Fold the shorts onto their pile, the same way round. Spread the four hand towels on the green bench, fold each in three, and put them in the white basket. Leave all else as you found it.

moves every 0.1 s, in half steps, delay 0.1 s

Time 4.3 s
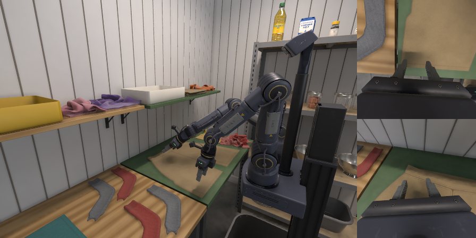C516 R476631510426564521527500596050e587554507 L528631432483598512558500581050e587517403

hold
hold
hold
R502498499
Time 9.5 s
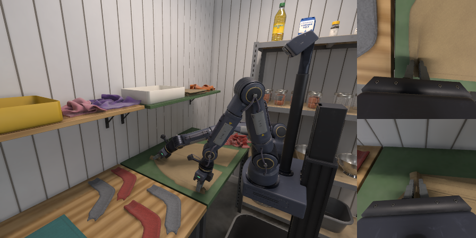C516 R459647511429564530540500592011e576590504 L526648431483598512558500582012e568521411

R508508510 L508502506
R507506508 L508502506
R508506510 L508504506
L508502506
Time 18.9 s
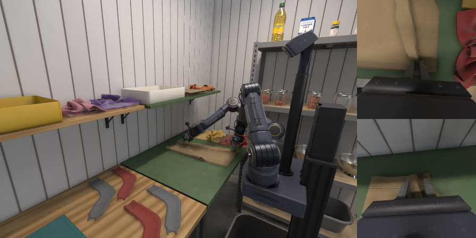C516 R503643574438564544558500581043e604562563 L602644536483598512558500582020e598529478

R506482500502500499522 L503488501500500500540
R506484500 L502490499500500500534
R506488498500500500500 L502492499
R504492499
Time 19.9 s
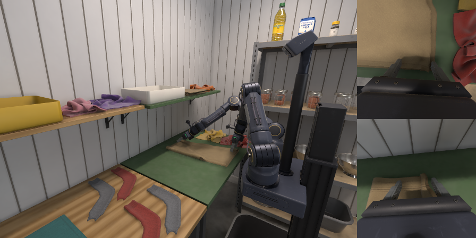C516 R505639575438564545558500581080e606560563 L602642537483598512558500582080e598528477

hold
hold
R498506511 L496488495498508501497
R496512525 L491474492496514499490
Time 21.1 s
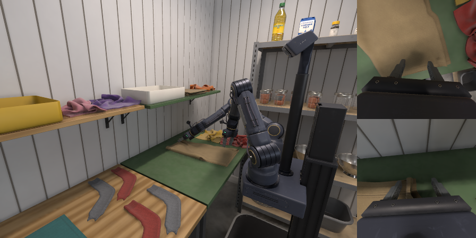C516 R507644587438564545558500581080e609563568 L585631528490599508586505550059e577523462

R513500514 L432490468493534498500
R511500515 L435492469493534498500
R511500515 L439496470495534497500
R510500511 L447498474495534497500
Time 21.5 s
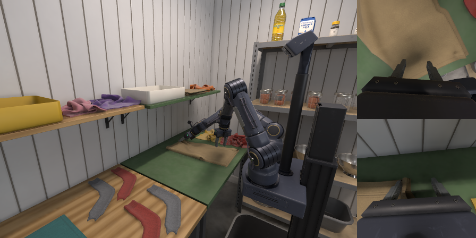C516 R509645590438564545558500581080e610562569 L572630522493600506595505530055e569524457

R510498509 L452500476495532497500
R510498511 L450500477495534497500
R510500511 L452500476495534497500
R510500511 L452500478497534497500
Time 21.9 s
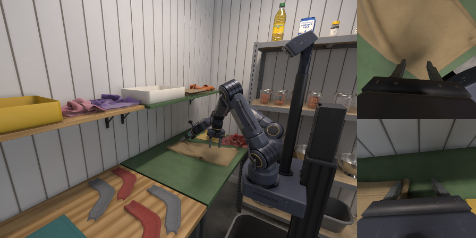C516 R511645592438564545558500581080e612562570 L561630517496600504600504506055e562525451

R510500509 L455502479497534497500
R509500508 L457504479495532497500
R506498506 L465504482495526497500
R506498504 L477502489497518499500
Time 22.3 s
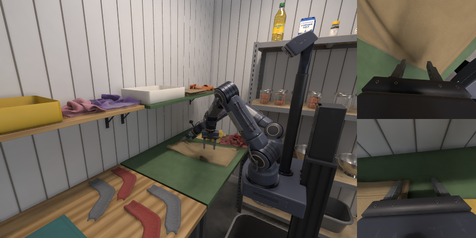C516 R513645595438564545558500581080e614562571 L552630513499600501598501482055e556528447

R503498503 L489502493500510500500
hold
hold
hold
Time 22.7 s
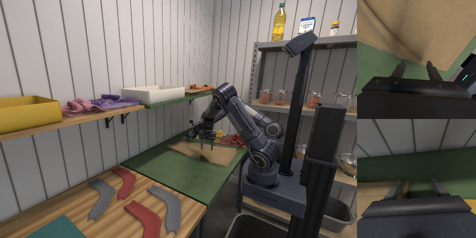C516 R513645595438564545558500581080e614562572 L548631511500600500596500473055e554529446

L501498497
hold
R498498494
R495500491
R492500490
R492500490
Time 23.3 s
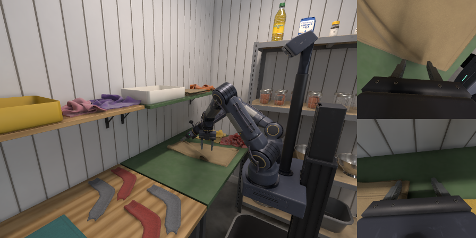C516 R512645594438564545558500581080e613562571 L548631511500600500596500473055e554529446

R492498488500498500500
R492498488
hold
hold
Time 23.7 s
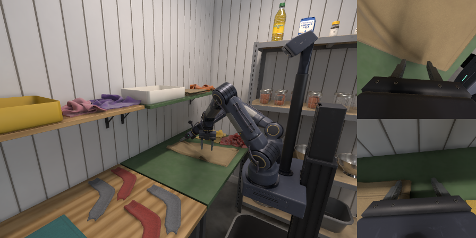C516 R511645592438564544558500582080e612563570 L548631511500600500596500473055e554529446

hold
R505480496500500500496 L497500503500506500500
R513462494499500498489 L491500505500510500500
R525452487498498494500 L486502509500514500500
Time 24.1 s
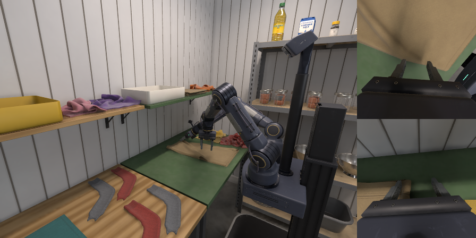C516 R511643592438565544558500582080e612562570 L548631512500600500596500471055e554529446

R538452481499494490488 L482504510500516500500
R537464479503486484500 L486504509500514500500
R531482479506478479500e523476499 L489502506500508500500
R529492480504474475500 L492502503500506500500
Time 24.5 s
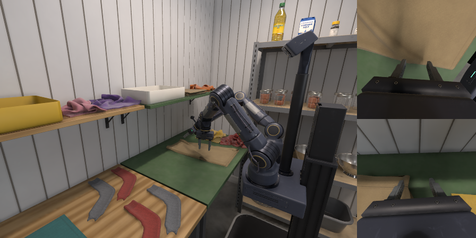C516 R518635589441570540552494585067e618552568 L544632514500600500592500462055e552531447

R533494480504474475495 L494502502500506500500
R538492476507476477500 L494502502500506500500
R544492475509474476500 L492502503500506500500
R545494472507474477500 L493504504501506502500
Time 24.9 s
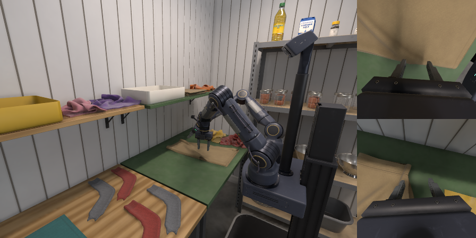C516 R525634584447578533533483593062e623549569 L543632514501600500591499458055e550532448

R546494474507474477496 L493504504501506502500
R545494472507474477500 L493504504500506500500
R545496472506474475500 L492504503500504500500
R544496473506476475500 L492504503500504500500
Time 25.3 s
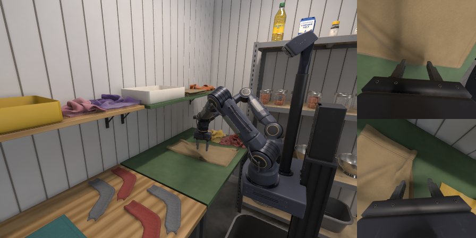C516 R534633579454585528511475596058e628545569 L541633516500600500589500454055e549533449

R542498475507476477497 L492504503500506500500
R538498475505474477500 L494504502500506500500
R534500476501472478500 L494504502500504500500
R532500476498470482500e515508514 L494504502500504500500
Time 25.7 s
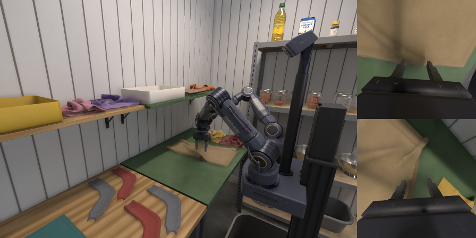C516 R543633573466591523486471595055e632543569 L539635516500600499587499451055e548535450

R532502476497470484500e516510516 L494504502500504500500
R532504476496470482500e511512515 L495504504500504500500
R530504477496470482500 L495504504501504502500
R528506478496470482500 L494506502501504502500
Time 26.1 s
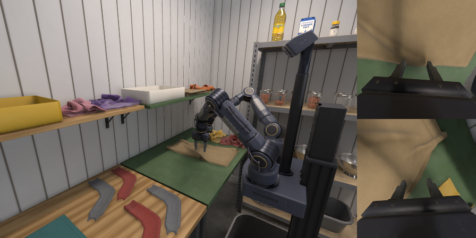C516 R550633569473595514462477590055e636544571 L538636517500600499585500448055e547536451

R530508477496470482500 L494506502500504500500
R528510478496470482500 L494506502500504500500
R528510478496470482500 L495506504502504499500
R528510478496470482500 L494506502502504499500
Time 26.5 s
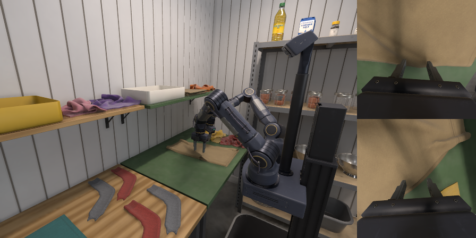C516 R555636564483598506441485579055e636546573 L536637518500600500584500445055e546537452

R526510478496470482500 L494506502500504500500
R527512480496470482500 L494506502500504500500
R525512481497470484500 L497506503500504500500
R522510484497476486500 L496504501500504500500
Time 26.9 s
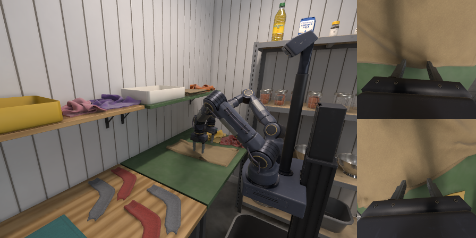C516 R561638560495600501424495565055e634549574 L535639519500600500582499443055e545539453

R517508488497482491500 L498502501
R508504493498492494500
L500500500
hold
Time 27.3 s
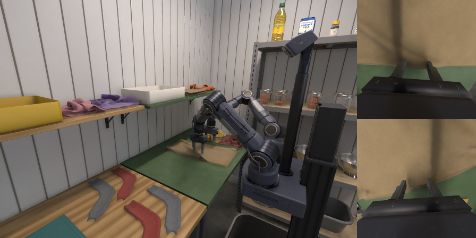C516 R563639559500600500419500558055e634550575 L535639519500600499582499442055e544539453

hold
R501524497e492518509 L501524496
R501544497e487528513 L503544495
R502536499 L501536496
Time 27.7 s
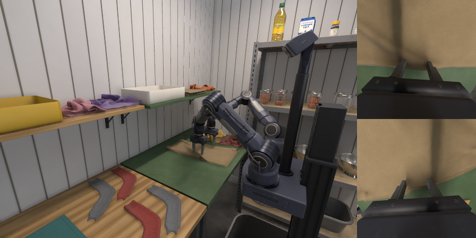C516 R563643559500600500419500558055e633551575 L535643519500600499582499442055e544540454

R502514499 L501512497501500502497
hold
L502498499
L500500500500500500509
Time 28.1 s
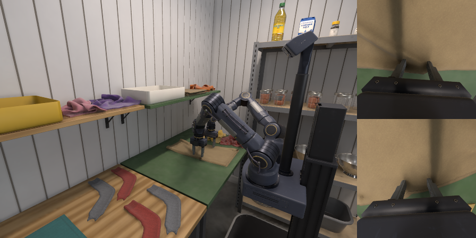C516 R563646559500600500419500559055e632554576 L535646519500600500582500442055e543542455

L502500499500500500510
hold
hold
hold
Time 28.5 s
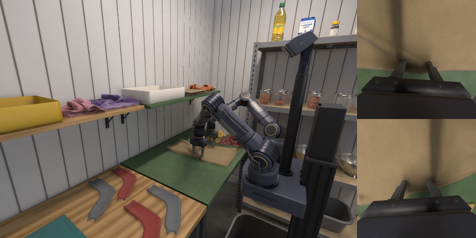C516 R563646559500600500419500559055e632554576 L535646519500600500582500442063e543542456

L499498498500500500490
hold
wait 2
L502500499
R501502497 L502504499
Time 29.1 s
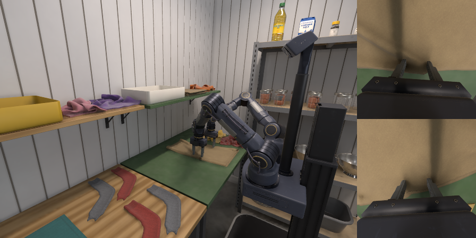C516 R563646559500600500419500559055e632554576 L535646519500600499582500442055e543542456

R501506497 L502506499
R499506498 L501506497
R500506500 L501506497
R502506499 L501506497
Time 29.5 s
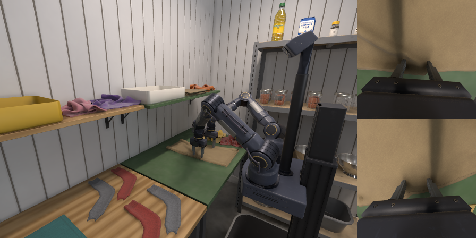C516 R563647559500600500419500559055e631554577 L535647519500600500582500442055e543543456

R502506499 L501506497
R501506497 L501506497
R501506497
R502506499 L501504497
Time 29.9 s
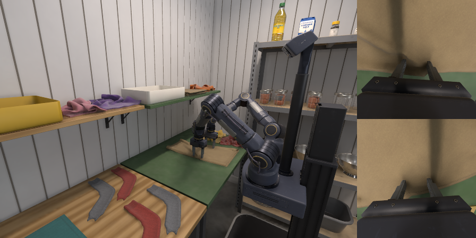C516 R563648559500600500419500559055e631555577 L535648519500600500582500442055e543543456

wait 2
R502504499500500500490 L502504499499500498492
R502504499500500500490
R502506499500500500490 L501504497
hold
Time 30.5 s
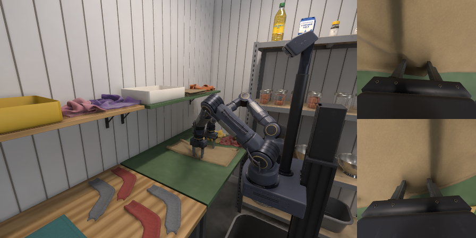C516 R563648559500600500419500559055e631555577 L535648519500600500581500442055e542543457

R502504499
hold
R502504499500500500495 L501506497500500500494
hold
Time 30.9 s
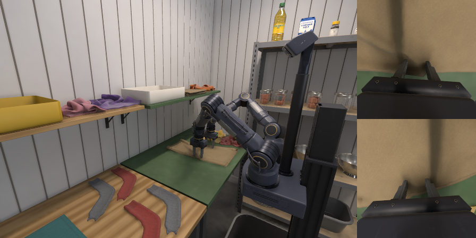C516 R563648559499600500419500558046e631555577 L535648519500600500581500442047e542543456

R502504499500500500493 L501504497500500500492
hold
R504506499500500500493 L501504497499500498493
hold
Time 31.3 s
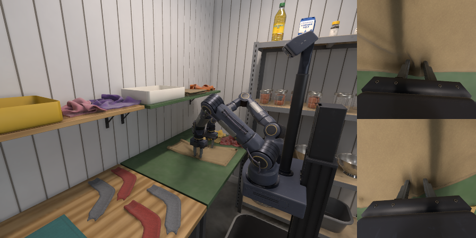C516 R563648559499600499419500558036e631555577 L535648519500600500581500442035e542543456

R502504499502500499493 L501506497500500500493
hold
R502504499500500500492 L503504497498500501492
hold
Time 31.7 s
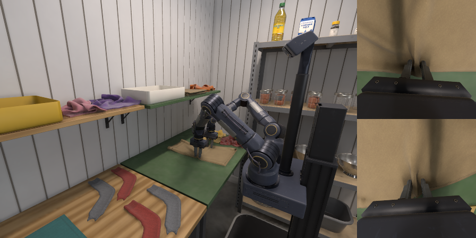C516 R563648559499600500419499558024e631554577 L535648519500600500581500442024e542543456

R502506499500500500492 L503506497499500498491
hold
R502504499500500500493
R503504501500500500493 L501506497
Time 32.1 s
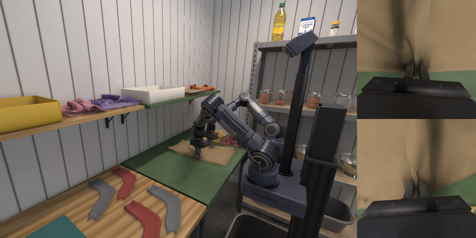C516 R563648558499600500419500558009e631554577 L535648519500600500582500442013e542543456

hold
L501504497498500501490
hold
L501506497500500500497
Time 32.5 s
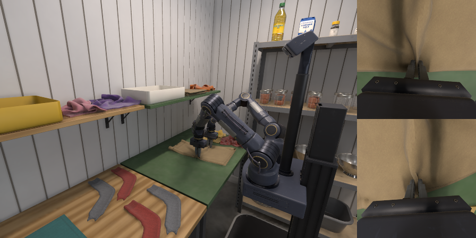C516 R563648558499600499419500558009e631555577 L535648519500600500582500442008e542543456

R503506501502500499495
L501504497
R503504501
hold
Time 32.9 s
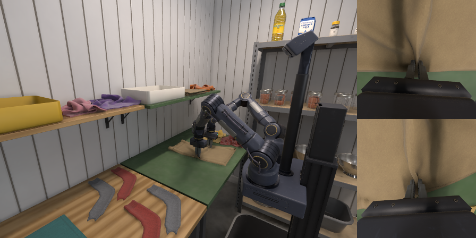C516 R563648558499600500419499558008e631554577 L535648519500600500582500442009e542543456

hold
L501506497
hold
R501506502 L501504497
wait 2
R503490501 L501492497
R503474501503500501500 L501474497501500504500
R504452499504500505500 L503452497504502505500
R505434496504500507500 L504436494504502507500
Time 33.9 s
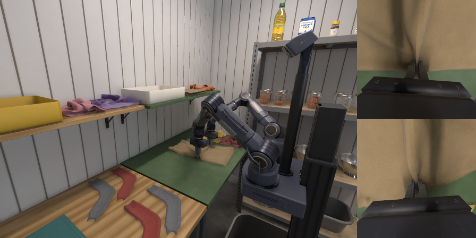C516 R563646559499600500419499558008e632553576 L535646519499600500582501442009e543542455

R505426496506500504500 L504430494504500505500
R506426498506500504500 L505428496504500505500
R504428499506500506500 L505430496505500509500
R506428498508500510500e534464482 L505428496506500513500
